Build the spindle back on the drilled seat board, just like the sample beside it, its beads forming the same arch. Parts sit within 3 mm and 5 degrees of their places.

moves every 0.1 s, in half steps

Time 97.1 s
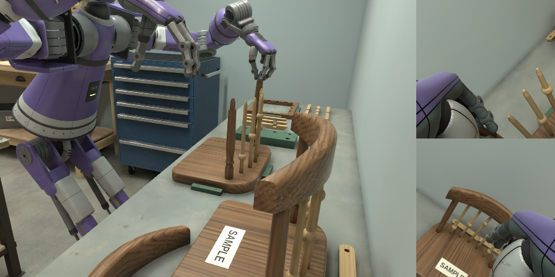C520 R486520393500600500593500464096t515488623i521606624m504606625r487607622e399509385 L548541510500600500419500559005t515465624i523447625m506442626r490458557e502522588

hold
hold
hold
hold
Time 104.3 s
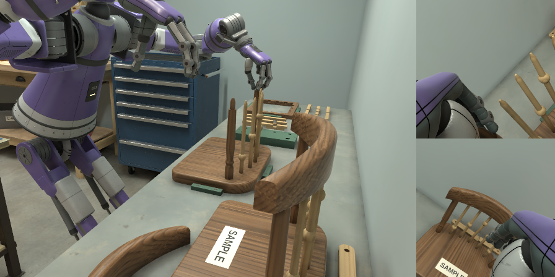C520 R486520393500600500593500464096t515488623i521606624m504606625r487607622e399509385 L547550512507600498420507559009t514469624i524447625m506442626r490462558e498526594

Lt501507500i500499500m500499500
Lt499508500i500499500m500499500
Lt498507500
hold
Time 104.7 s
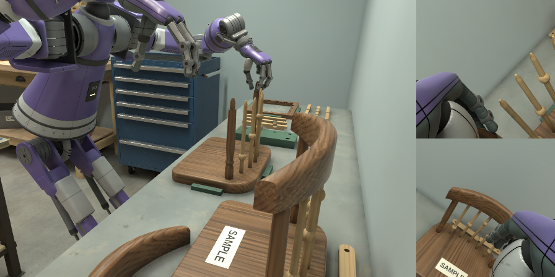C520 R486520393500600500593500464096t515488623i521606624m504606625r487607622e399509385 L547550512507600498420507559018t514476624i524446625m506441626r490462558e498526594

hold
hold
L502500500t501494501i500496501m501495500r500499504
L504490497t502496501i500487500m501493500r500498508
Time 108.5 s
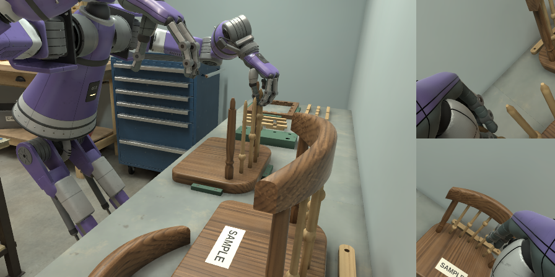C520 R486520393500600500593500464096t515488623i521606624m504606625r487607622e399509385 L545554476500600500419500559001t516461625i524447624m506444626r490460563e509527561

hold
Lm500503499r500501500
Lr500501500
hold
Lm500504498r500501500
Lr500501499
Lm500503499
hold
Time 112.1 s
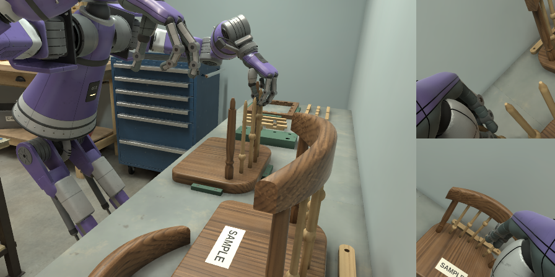C520 R486520393500600500593500464096t515488623i523605624m506606625r488550603e399509385 L544554476500600500419500559000t516460624i524447624m506443627r490464562e509527562

hold
Rr501499485
Rr500501494
Lt501502500m500501500r500501501
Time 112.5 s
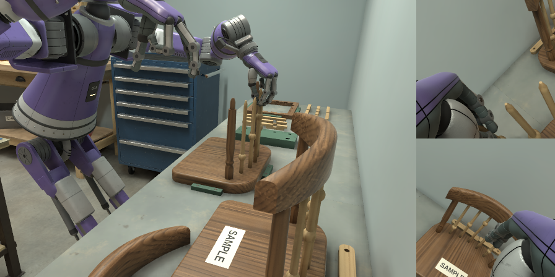C520 R486520393500600500593500464096t515488623i523606624m506606625r490540567e399509385 L544554476500600500419500559000t516460624i524447624m506443627r490464562e509527562

Lt502502499m500501500
Lm500501500
Lt502502499i500499500r500501501
Lt501504500m500499500
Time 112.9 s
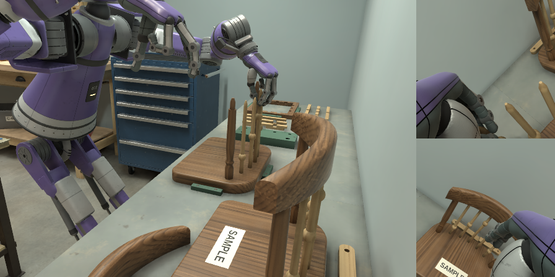C520 R486520393500600500593500464096t515488623i523606624m506606625r490540566e399509385 L544554476500600500419500559002t518463624i524448624m506443627r490465563e509527562

Lt499506501
Lt497507501i500501500m500499500
Lt497507501i500501500
Lt497506500m500501500
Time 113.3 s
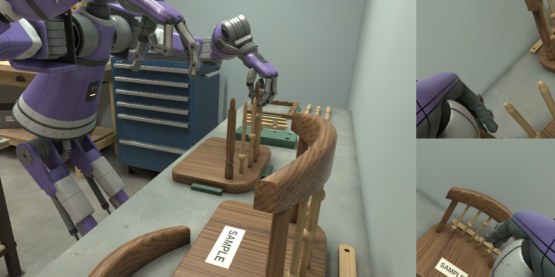C520 R486520393500600500593500464096t515488623i523606624m506606625r490540566e399509385 L544554476500600500419500559010t517470625i524447624m506443627r490465563e509527562

hold
hold
hold
R495508496500506500500t500504501i501493501m500496500 L502500499t500496500i500489501m500493498r500494503
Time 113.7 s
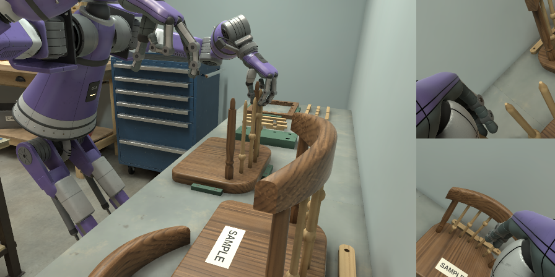C520 R486520393500600500593500464096t515488623i523606624m506606625r490540566e399509385 L544554476500600500419500559014t515474624i524448624m506443627r490465563e509527562

R489516490500512500500t500509501i501488501m500491500 L503492498t500498500i500486501m500490498
R484528482500522500500t500511501i500486501m500488500 L503454498t500499500i500488501r500496502
R478538476500530500500t500513500i500488500m500488500 L500420500
R473546472500534500500t500512500i500489500m500488500 L497426511497502499500
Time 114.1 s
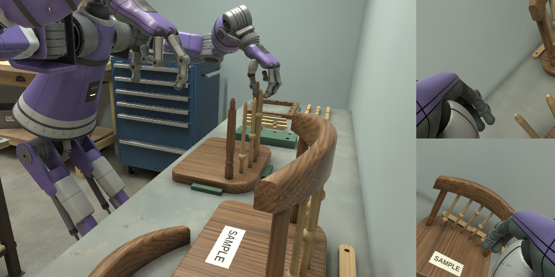C520 R482526390500600500587500450077t515500624i524590626m506594625r490540566e395510385 L545545476500600500419500559023t515472624i524434625m506434625r490460566e510523560

R472548470500536500500t500513500i500489500m500488500 L495454527496506498500
R473548472500538500500t500507500i500496500m500488500 L492468552494512494500
R473548472500538500500t500505500i500495500m501495500 L489472573491516494500
R473548472500536500500t500504500m501496500 L487478588490518495500e475502603
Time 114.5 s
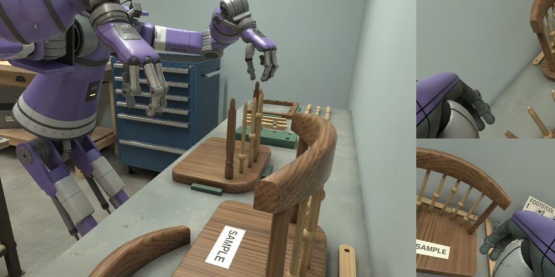C520 R476536383500600500569500428055t515511624i524581626m506580625r490540566e388511385 L543536486504600495424506565024t515472624i524434625m506434625r490460566e508522571

R472548470500536500500t500504500m500498500 L487480596489522493500
R472548470500536500500m500497500r500500499 L487482596489522493500
R472548470498538501500t500510499i499494499m500494499r500500497 L486482598487522494500
R470550471499538503500t500501500i500500499m500499500r500499500 L487484600487522494500
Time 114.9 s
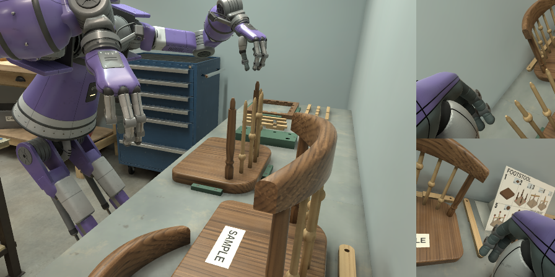C520 R470547376500600500547500412046t515516624i524577625m506577625r490541565e384512386 L540532507508599485436516575024t515472624i524434625m506433625r490460566e498522595

R473548472500538500500i500501500m500501500r500500501 L486484598489522493500
R473548472500538500500 L486486598489522493500
R474546474500536500500 L488486597489522493500
R478542476500536500500m500501500 L488486597489522493500
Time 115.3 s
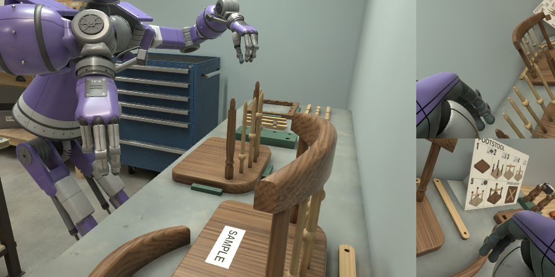C520 R464557370500600500520500402047t515516624i524578625m506578625r490540566e384513386 L537529528511596475451527583024t515472624i524434625m506433625r490460566e481519615

R479542478500538500500 L486486598489522493500
R484536482498536501500 L488488597489522493500
R486530485498538501500 L488490597489524493500
R488524489500538500500 L488494590489522493500
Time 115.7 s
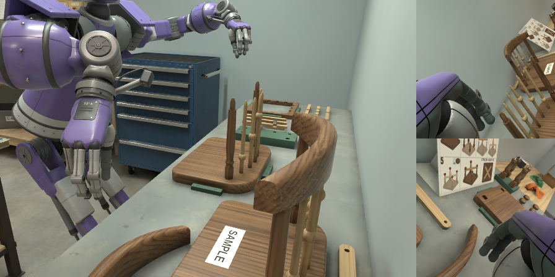C520 R460565366500600500492500400048t515516624i524578625m506578625r490540566e387516386 L534526549511593465467537587024t515472624i524434625m506433625r490460566e462507626

R492522491500536500500e526504496 L489498580490520495500
R493520493501536502500 L492508559492514495500e476492508
R496516493500538500500 L494516536493508497500
R494518494500538500500 L498514515497504499500
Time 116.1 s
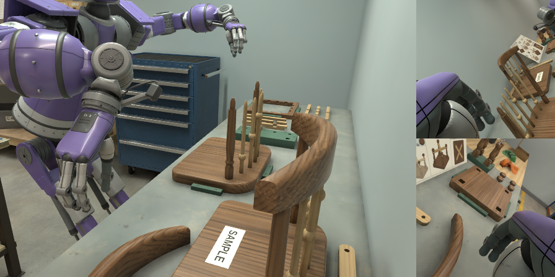C520 R459570365500600500464500407048t515516624i524578625m506578625r490540566e392517385 L532527562511590457478544587024t515472624i524434625m506433625r490460566e455503628

R495516492500538500500
R496516493500536500500
R495516496500536500500
R495516496500538500500
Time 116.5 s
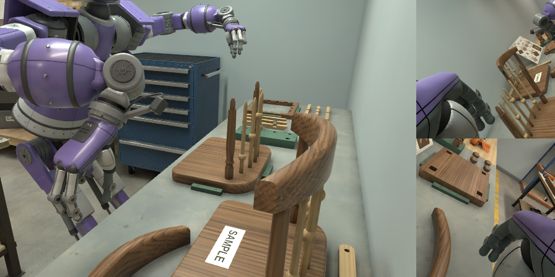C520 R458573363501600500440500420048t515516624i524578625m506578625r490540566e398520385 L532528562511590457478544587024t515472624i524434625m506433625r490460566e455503628

R495516496500538500500
R497516495500536500500
R497516495501536502500e526496500
R495514496501538502500e526490500
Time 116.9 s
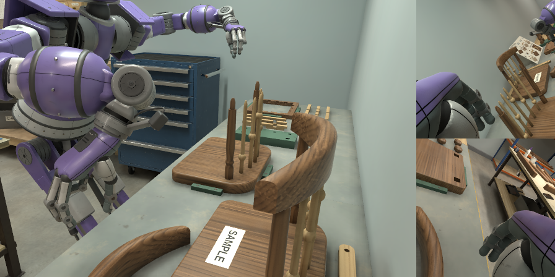C520 R457577362500600500420500440048t515516624i524578625m506578625r490540566e403521385 L532528562511590458478544587024t515472624i524434625m506433625r490460566e455503628

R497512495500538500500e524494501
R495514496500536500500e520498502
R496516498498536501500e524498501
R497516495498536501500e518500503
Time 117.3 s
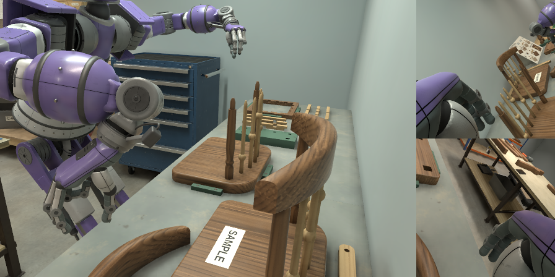C520 R456580361500600500406500466048t515516624i524578625m506578625r490540566e409520385 L532528562511590458478544587024t515472624i524434625m506433625r490460566e455503628

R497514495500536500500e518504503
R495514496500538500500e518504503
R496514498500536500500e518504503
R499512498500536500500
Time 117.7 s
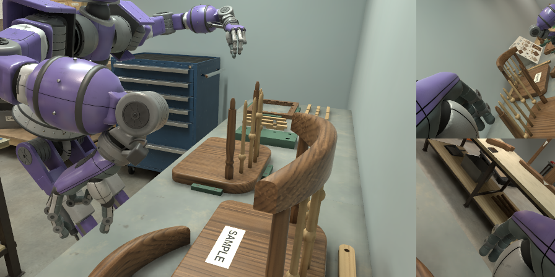C520 R455583360500600500401500490048t515516624i524578625m506578625r490540566e413521386 L532528562511590458478544587024t515472624i524434625m506433625r490460566e455503628

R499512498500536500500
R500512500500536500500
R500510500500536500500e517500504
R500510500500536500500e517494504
